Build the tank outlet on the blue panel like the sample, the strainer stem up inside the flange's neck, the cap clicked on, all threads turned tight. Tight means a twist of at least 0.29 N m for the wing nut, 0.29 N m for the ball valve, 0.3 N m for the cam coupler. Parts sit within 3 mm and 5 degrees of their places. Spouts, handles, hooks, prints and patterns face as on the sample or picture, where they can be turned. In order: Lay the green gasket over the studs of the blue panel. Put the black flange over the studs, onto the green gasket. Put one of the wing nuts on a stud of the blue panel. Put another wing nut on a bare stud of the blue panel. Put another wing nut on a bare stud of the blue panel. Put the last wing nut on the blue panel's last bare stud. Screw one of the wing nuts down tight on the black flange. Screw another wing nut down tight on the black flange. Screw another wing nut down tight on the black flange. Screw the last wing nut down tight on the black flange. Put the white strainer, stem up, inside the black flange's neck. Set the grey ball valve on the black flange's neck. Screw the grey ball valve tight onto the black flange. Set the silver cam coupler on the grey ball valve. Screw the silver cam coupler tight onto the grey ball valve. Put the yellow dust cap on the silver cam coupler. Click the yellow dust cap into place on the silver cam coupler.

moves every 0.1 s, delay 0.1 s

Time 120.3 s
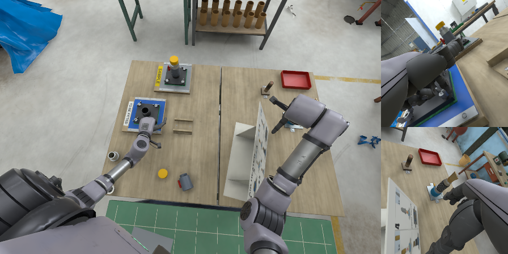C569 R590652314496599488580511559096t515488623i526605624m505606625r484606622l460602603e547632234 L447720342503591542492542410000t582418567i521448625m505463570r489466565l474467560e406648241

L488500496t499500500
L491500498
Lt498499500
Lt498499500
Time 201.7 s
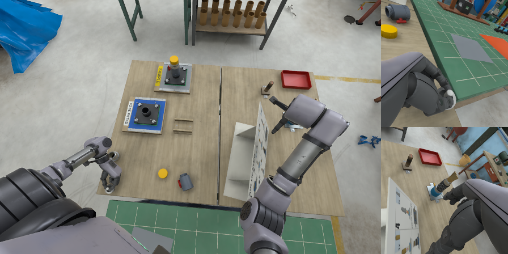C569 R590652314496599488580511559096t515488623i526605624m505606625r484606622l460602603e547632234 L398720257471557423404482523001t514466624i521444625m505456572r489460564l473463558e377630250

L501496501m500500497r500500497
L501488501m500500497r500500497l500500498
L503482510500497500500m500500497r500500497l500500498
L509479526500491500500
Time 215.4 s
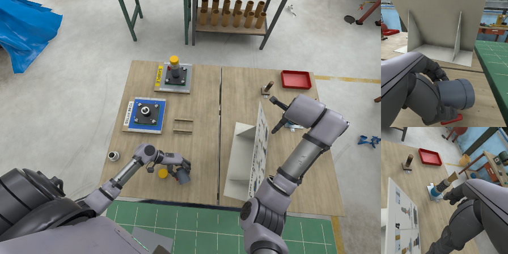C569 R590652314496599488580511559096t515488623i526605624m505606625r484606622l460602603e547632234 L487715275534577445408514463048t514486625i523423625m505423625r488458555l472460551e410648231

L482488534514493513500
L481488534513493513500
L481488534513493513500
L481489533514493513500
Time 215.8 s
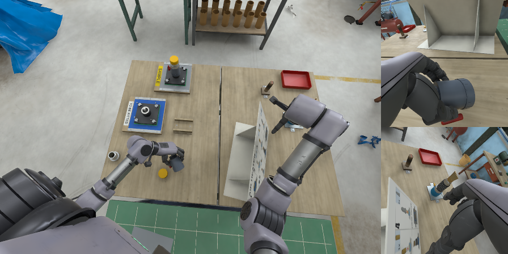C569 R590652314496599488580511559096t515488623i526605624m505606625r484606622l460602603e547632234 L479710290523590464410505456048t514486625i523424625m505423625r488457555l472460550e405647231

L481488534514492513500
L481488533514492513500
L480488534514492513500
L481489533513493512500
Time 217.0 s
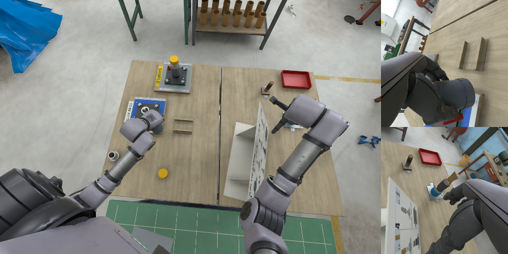C569 R590652314496599488580511559096t515488623i526605624m505606625r484606622l460602603e547632234 L452696333474595520430496428048t515486625i523424625m505423625r488457555l472460550e408648237

L477494540514493514500t507453483
L476497541513493513500
L475500541512494512500
L479502534510495510500
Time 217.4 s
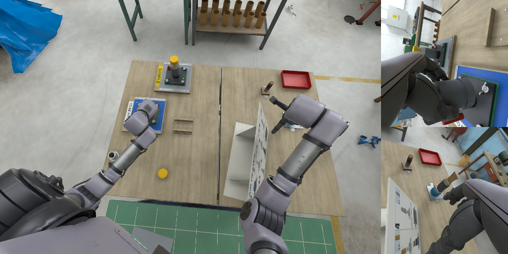C569 R590652314496599488580511559096t515488623i526605624m505606625r484606622l460602603e547632234 L442693349456583533438498421048t517486625i523423625m505424625r488457555l472460550e409649245

L487502523506497507500
L494502511503499504500
L498501504
hold
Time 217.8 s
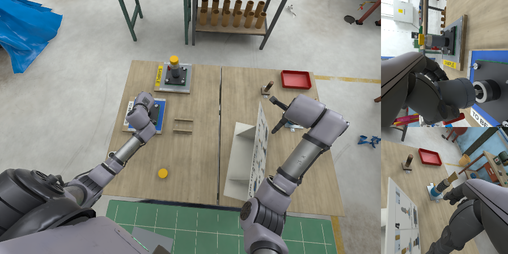C569 R590652314496599488580511559096t515488623i526605624m505606625r484606622l460602603e547632234 L436693360446575538442500418048t517487625i523423625m505424625r488457555l472460550e410649252

hold
L499508501498499500500
L498517501496499501500
L499521501496499501500
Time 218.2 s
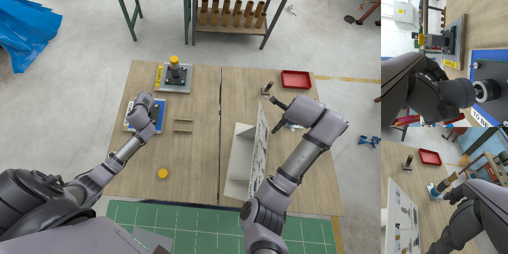C569 R590652314496599488580511559096t515488623i526605624m505606625r484606622l460602603e547632234 L436694360446575538443499418048t517487625i523423625m505424625r488457555l472460550e410649252

L500521501497500501500
L500518501t503453483m500521493
L500514501
L500508500
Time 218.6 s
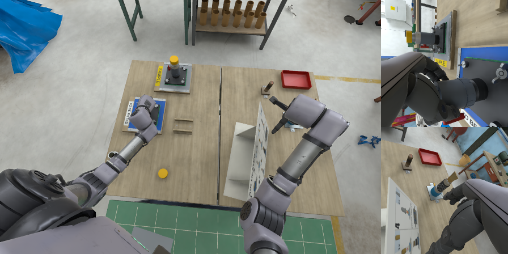C569 R590652314496599488580511559096t515488623i526605624m505606625r484606622l460602603e547632234 L435703360444576534443495418048t517487625i523424625m505424625r488457555l472460550e413650253

hold
L498503500
hold
hold
L498499501499497500500
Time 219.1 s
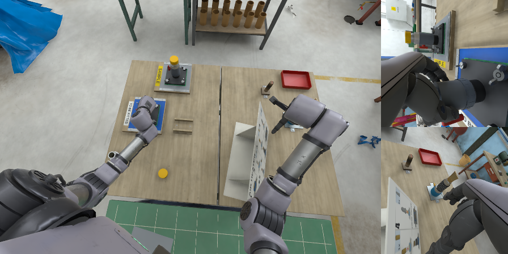C569 R590652314496599488580511559096t515488623i526605624m505606625r484606622l460602603e547632234 L436704360445576535443496418048t515488625i523425625m505425624r488457555l472460550e414650253

L498495501499496500500
L498495500500503501500
L498496499500513501500
L498496499500518501500
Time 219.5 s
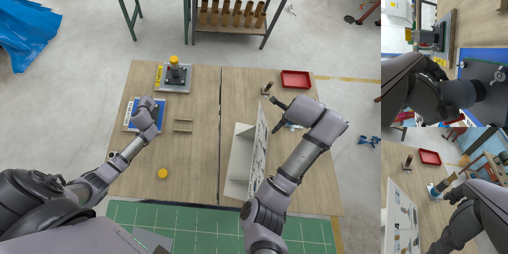C569 R590652314496599488580511559096t515488623i526605624m505606625r484606622l460602603e546632234 L435704360445576533444495417048t517487625i523424625m505424625r488457555l472460550e413650253

L498496499500520500500
L498496499500520500500
L498496499500520501500
L498497500500520501500
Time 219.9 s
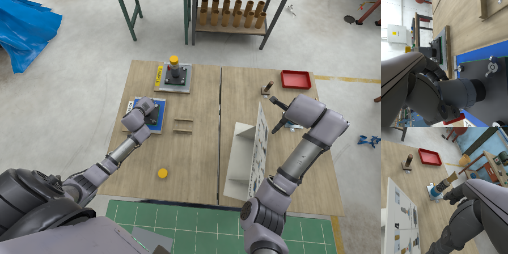C569 R590652314496599488580511559096t515488623i526605624m505606625r484606622l460602603e547632234 L435704360455576546424495435048t518487625i523424625m505424625r488457555l472460550e404647252

L498497500500520500500
L498496499500520500500t502452483
L498497500500520500500
L498497500501520500500
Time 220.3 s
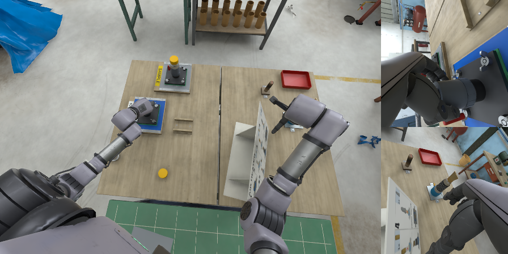C569 R590652314496599488580511559096t515488623i526605624m505606625r484606622l460602603e547632234 L435704359469576557410495457048t518487625i523424625m505424625r488457555l472460550e395643253

L498496500501520500500
L498497500500520501500
L498497500500520501500
L498497500500520500500
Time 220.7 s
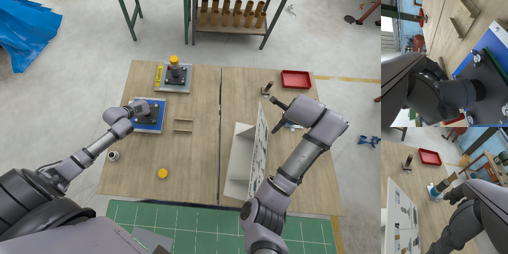C569 R590652314496599488580511559096t515488623i526605624m505606625r484606622l460602603e547632234 L435704359485576563402495483048t517487625i523424625m505424625r488457555l472460550e386637258

L498497500500520500500t501452483
L498497500500521501500
L499497500500520501500
L498497501500520500500
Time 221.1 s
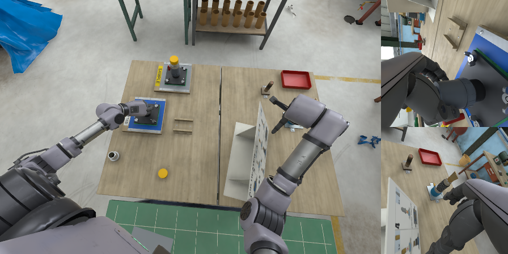C569 R590652314496599488580511559096t515488623i526605624m505606625r484606622l460602603e547632234 L435704359503576565401495510048t517487625i523424625m505424625r488457555l472460550e379629266

L498497501500520500500
L499496501500520501500
L499497501500518501500
L500500501500512500500
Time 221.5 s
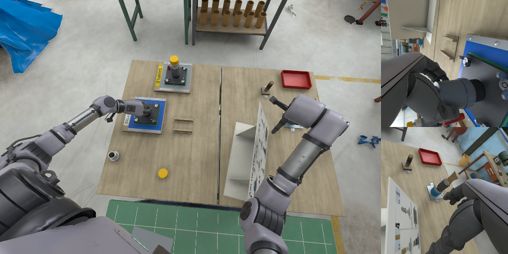C569 R590652314496599488580511559096t515488623i526605624m505606625r484606622l460602603e547632234 L434704359519576562406496534048t517487625i523424625m505424625r488457555l472460550e378624275

L501503500
L501503500500503501500
L501503501500505501500
L500503501500510501500
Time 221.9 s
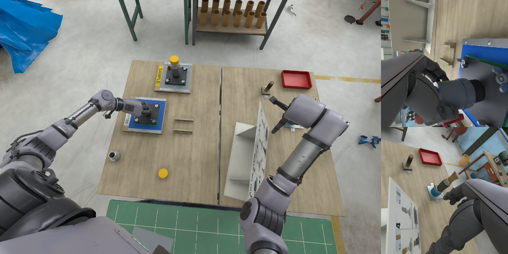C569 R590652314496599488580511559096t515488623i526605624m505606625r484606622l460602603e547632234 L434704359528576559412496548048t515487625i523424625m505425625r488457555l472460550e380624278

L499503501501516501500
L499503502501519501500
L499502502500518501500
L500502501500512501500
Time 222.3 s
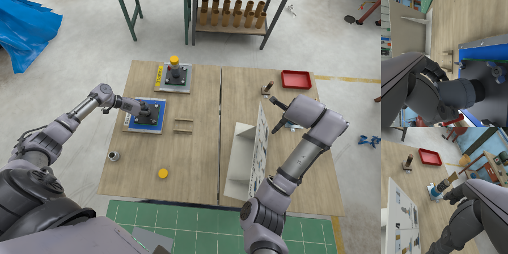C569 R590652314496599488580511559096t515488623i526605624m505606625r484606622l460602603e547632234 L434704359540575552423496564048t515487625i523424625m505425625r488457555l472460550e384625283

hold
hold
hold
Lt500474495i499512498m500511497
Lt500499500i500501500m500501500
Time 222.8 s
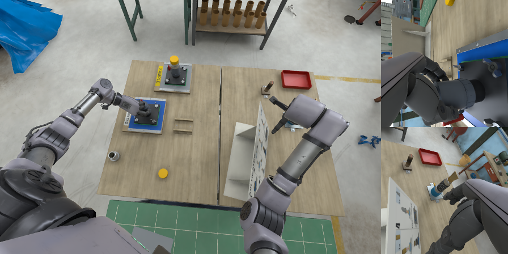C569 R590652314496599488580511559096t515488623i526605624m505606625r484606622l460602603e547632234 L434704359545576547431496572048t515488625i523424625m505424625r488457555l472460550e387626286

Lt500501500i500499500m500499500
hold
Lt499500500i500499500m500499500
Lt499500500i500499500m500499500
L501502500t499504499i500495500m500495500
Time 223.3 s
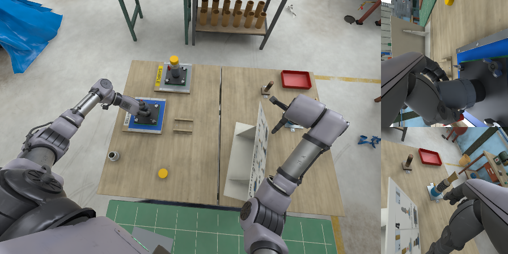C569 R590652314496599488580511559096t515488623i526605624m505606625r484606622l460602603e547632234 L434704359545575548431495572052t516490625i523422625m505423625r488457555l472460550e387626286

Lt499506499i501491500m500492500r500502505l500501504
Lt499508499i501489500m500489500r500502508l501503505
Lt499509500i501489500m500489500r500502508l501502506
Lt500507500i501490500m500489500r500501505l500501505
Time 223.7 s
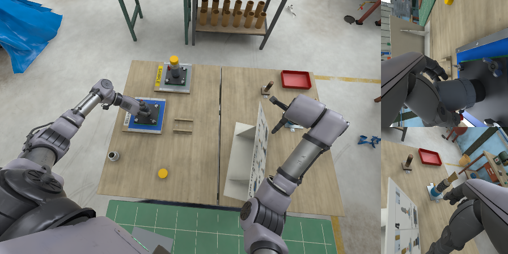C569 R590652314496599488580511559096t515488623i526605624m505606625r484606622l460602603e547632234 L435705359544576548431495572069t515496624i524412625m505413625r489459561l473462554e388627286

Lm500492500r500501503l500500504
Lt501501500i500497500m500496500r500500502
Li500501500m500500501
Lm500502500
hold
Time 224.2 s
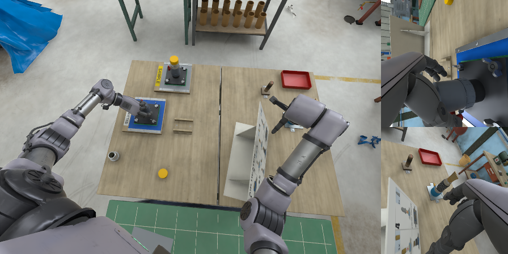C569 R590652314496599488580511559096t515488623i526605624m505606625r484606622l460602603e547632234 L434705359544576548431495572081t515501624i525405625m505405625r489460566l473463559e388627285

L499496499m500501500
L498488498
L496479497498500502500
L497471495495501504500
L498472495491501506500
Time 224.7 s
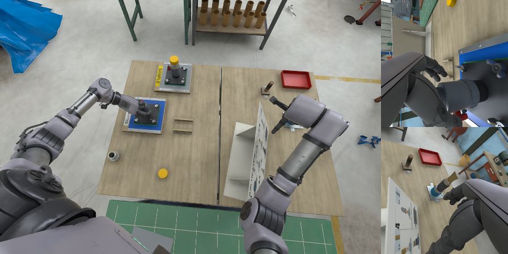C569 R590652314496599488580511559096t515488623i526605624m505606625r484606622l460602603e547632234 L434700358543577547430495572080t515501624i525406625m505406625r489460566l473463559e383623285

L499482497488500509500
L500493498486499512500
L502498498485499513500
L502499498485499513500
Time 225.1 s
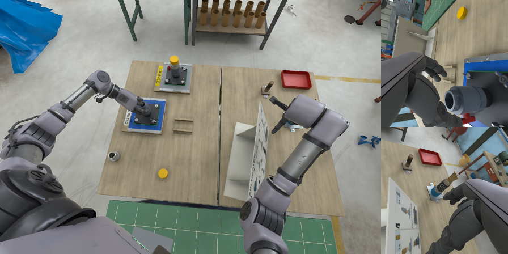C569 R590652314496599488580511559096t515488623i526605624m505606625r484606622l460602603e547632234 L432693356533588535431498572080t515501624i525406625m505406625r489460566l473463559e381620287

L502499498485498513500
L502499498486498514500
L502499497486498514500
L503499497487499513500
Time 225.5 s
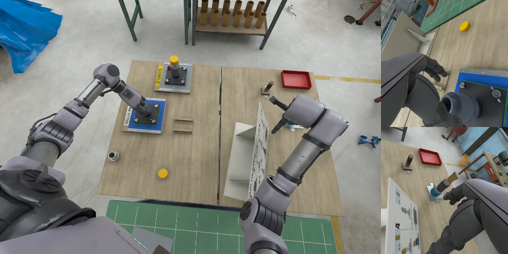C569 R590652314496599488580511559096t515488623i526605624m505606625r484606622l460602603e547632234 L432693354515598515430500571080t515501624i525406625m505406625r489460566l473463559e392625292

L502499497490499510500
L502499498494499507500
hold
L500500500499500501500
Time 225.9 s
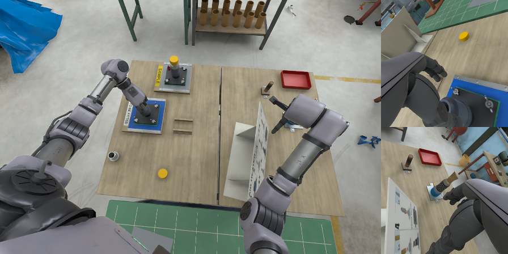C569 R590652314496599488580511559096t515488623i526605624m505606625r484606622l460602603e546632234 L433692353501600501429500570080t515501624i525406625m505406625r489460566l473463559e401629295

hold
hold
L499507502
L498514504500500499500
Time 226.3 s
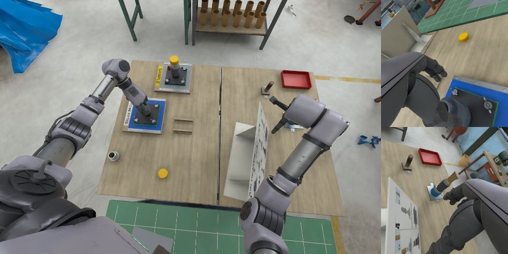C569 R590652314496599488580511559096t515488623i526605624m505606625r484606622l460602603e547632234 L433692353500600500429500570080t515501624i525406625m505406625r489460566l473463559e402629296

L501519506
L506518509
L515513518
L525507524
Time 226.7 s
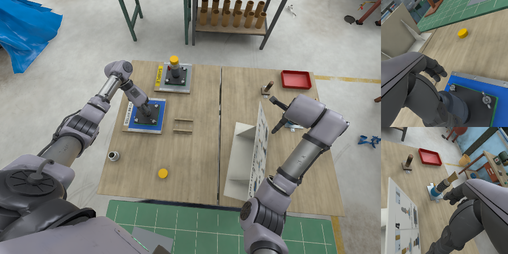C569 R590652314496599488580511559096t515488623i526605624m505606625r484606622l460602603e547632234 L433699355501600500429501570080t515501624i525406625m505406625r489460566l473463559e410630299

L535502518
L539501503500500501500
L536501485t498500501
L529501472t498499501
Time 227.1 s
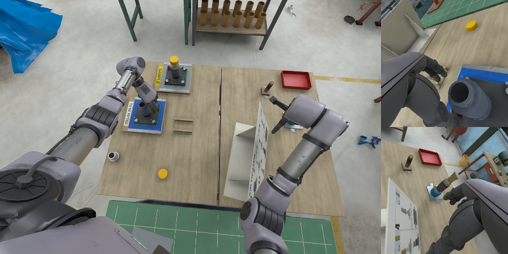C569 R590652314496599488580511559096t515488623i526605624m505606625r484606622l460602603e546632234 L446701361500600500429501570081t516501624i525406625m505406625r489460566l473463559e425628305

L513501463
L497501460
L481501466t500496500
L469501475
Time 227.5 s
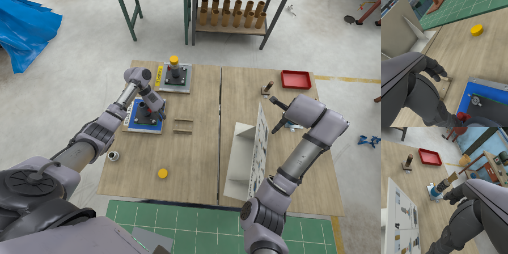C569 R590652314496599488580511559096t515488623i526605624m505606625r484606622l460602603e547632234 L452701348500600500429500570082t514503624i525406625m505406625r489460566l473463559e417637292

L461500491
L460500507
L469500524t502501500
L479500534
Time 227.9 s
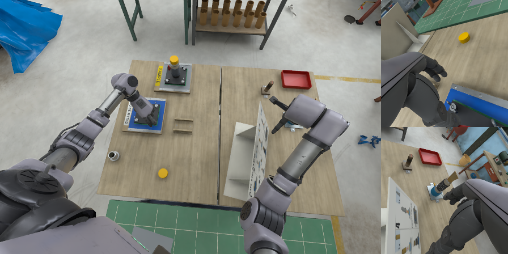C569 R590652314496599488580511559096t515488623i526605624m505606625r484606622l460602603e547632234 L438701343500600500429500570077t514498624i525406625m505406625r489460566l473463559e402634288

L495500540t502502500
L510500538t500503500
L527500529t499503500
L537499517t499503500
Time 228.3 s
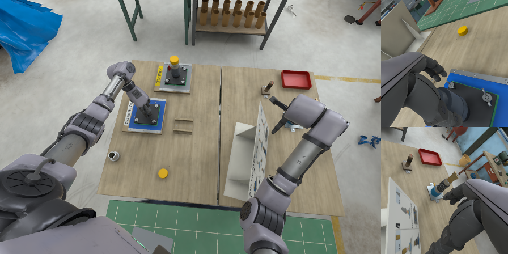C569 R590652314496599488580511559096t515488623i526605624m505606625r484606622l460602603e547632234 L435702357501600499428501570078t517498625i525406625m505406625r489460566l473463559e415629302

L540500501t498503500
L538501486
L527502471
L515501462t498498500
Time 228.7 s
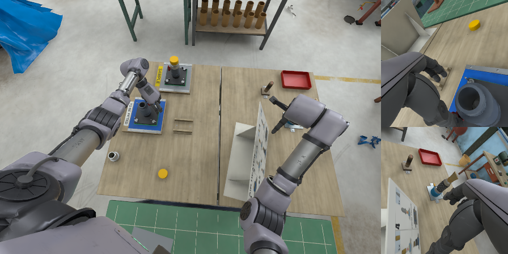C569 R590652315496599488580511559096t515488623i526605624m505606625r484606622l460602603e547632234 L449701359500600500429500570083t516504624i525406625m505406625r489460566l473463559e426630303

L496501461t499497500
L481501465t500496500
L468500477t501496500
L461500490
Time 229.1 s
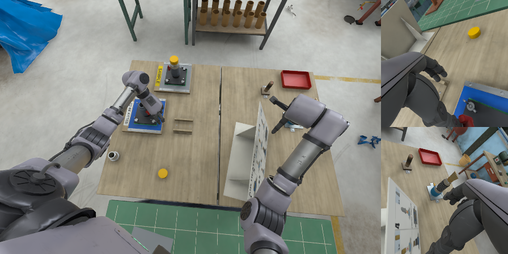C569 R590652314496599488580511559096t515488623i526605624m505606625r484606622l460602603e547632234 L450702344500600500429500570082t513503624i525406625m505406625r489460566l473463559e412638289

L461500508t502498500
L466500523t502500500
L480500535t502501500
L495500540t501502500
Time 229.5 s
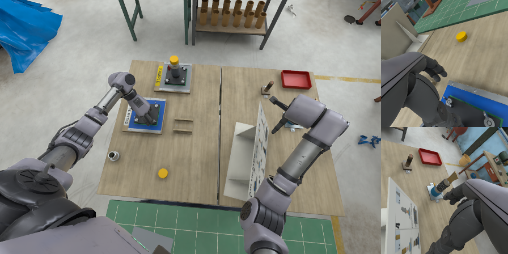C569 R590652314496599488580511559096t515488623i526605624m505606625r484606622l460602603e547632234 L435702345500600500429500570077t515498624i525406625m505406625r489460566l473463559e403633290

L513500537t500503500
L527500531
L537500516t499503500
L542500502
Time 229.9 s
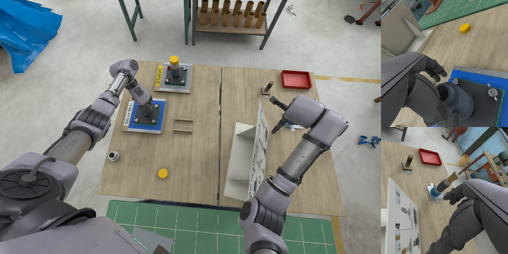C569 R590652314496599488580511559096t515488623i526605624m505606625r484606622l460602603e546632234 L438702360501600499428501570079t517499625i525406625m505406625r489460566l473463559e420627305

L537501484t498502500
L528501471
L511501463t498499500
L497501460t499497500
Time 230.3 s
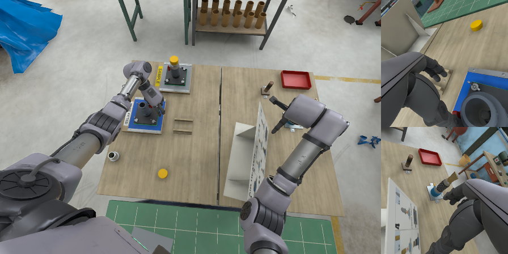C569 R590652314496599488580511559096t515488623i526605624m505606625r484606622l460602603e547632234 L452702356500600500429500570083t515504624i525406625m505406625r489460566l473463559e424633300

L481501466
L469501475t500496500
L462500493t501497500
L459500506t505498500
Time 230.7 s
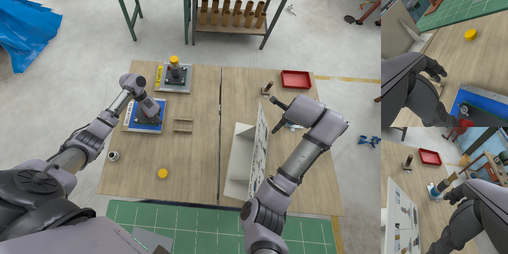C569 R590652314496599488580511559096t515488623i526605624m505606625r484606622l460602603e547632234 L447702342500600500429500570081t510501624i525406625m505406625r489460566l473463559e408637287

L464501518t509503501
L468503525t510514501
L475503528t512529501
L480503527t511544501
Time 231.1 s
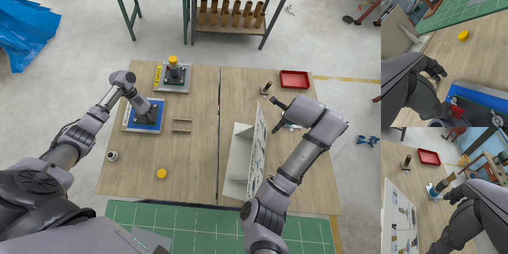C569 R590652314496599488580511559096t515488623i526605624m505606625r484606622l460602603e546632234 L438702347502600500430502571046t507466622i525406625m505406625r489460566l473463559e405633292

L483504525t510558499
L483504524t509569496
L482504520t507576494
L480505517t503578492
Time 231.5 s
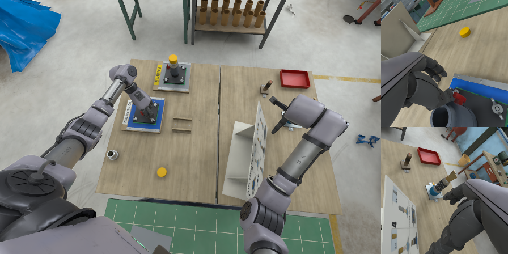C569 R590652314496599487580511559096t515488623i526605624m505606625r484606622l460602603e546632234 L438701352502600501429501570033t522454622i525406625m505406625r489460566l473463559e409632297

hold
hold
hold
Lt496582492
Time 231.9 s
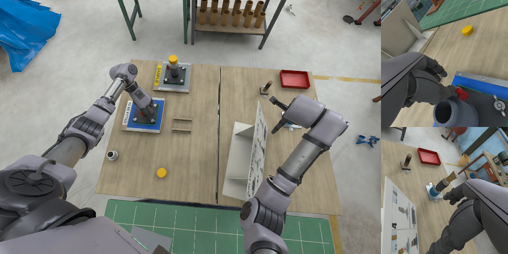C569 R591652314496599487580511559096t515488623i526605624m505606625r484606622l460602603e546632234 L439701354502600500427502569029t528450622i525406625m505406625r489460566l473463559e411631298

Lt495581492
Lt494581492
Lt493580492
Lt491580493
Lt490579493
Lt488579493
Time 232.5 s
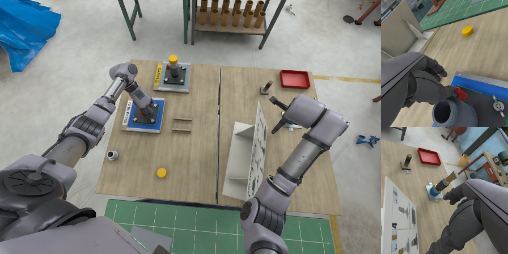C569 R590652314496599487580511559096t515488623i526605624m505606625r484606622l460602603e546632234 L438702353502600499427502569029t526450622i525406625m505406625r489460566l473463559e411631298

hold
Lt488578493
Lt489578493
L482504512t489577493
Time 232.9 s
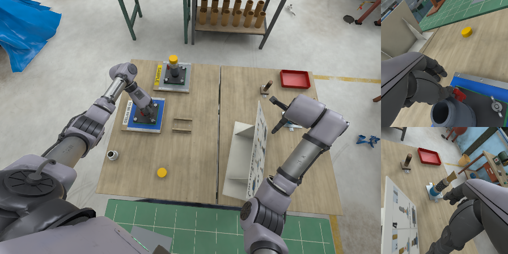C569 R590652314496599487580511558096t515488623i526605624m505606625r484606622l460602603e546632234 L438702353501600498428502569029t522450623i525406625m505406625r489460566l473463559e411631298

hold
Lt491575492
hold
hold
Lt492575492
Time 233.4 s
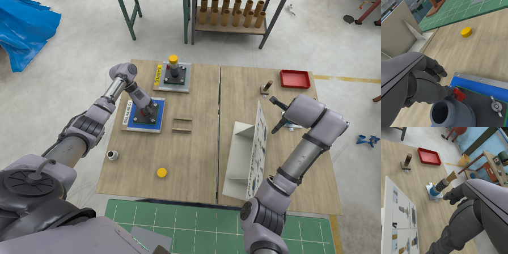C569 R590652314496599487580511558096t515488623i526605624m505606625r484606622l460602603e546632234 L438702353502600498428502569031t521451624i525406625m505406625r489460566l473463559e411631299

Lt492573493
hold
Lt493573493
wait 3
Lt493573493
Lt494574493
hold
hold
L491502503
